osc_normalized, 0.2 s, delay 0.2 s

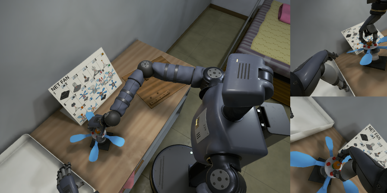R 620 -21 152, 0 -1 -100, 97 -24 0, 35, tips 14 22 124, 24 71 125, 6 72 125, -10 41 63, -21 39 58. L 668 213 151, 16 -54 -82, -67 55 -50, 96, tips 15 12 123, 21 -106 124, 4 -106 125, -13 -107 122, -28 -104 102. Base. Camera 358 361 1088, 2 -57 -82, -99 -11 5

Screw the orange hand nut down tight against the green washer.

[-0.002, -0.001, 0.000, 0.000, -0.005, 0.458, 0.27, 0.000, 0.000, 0.000, 0.000, 0.000, 0.000, 0.000, 0.000, 0.000, 0.000, -0.001, 0.006, 0.000, 0.000, 0.000, 0.000, 0.000, 0.000, 0.000, 0.000, 0.000, -1.00, 0.000, 0.000, 0.000, 0.000, 0.000, 0.000, 0.000, 0.000, 0.000, 0.000, 0.000, 0.000, 0.000, 0.000, 0.000, 0.000, 0.000, 0.000]
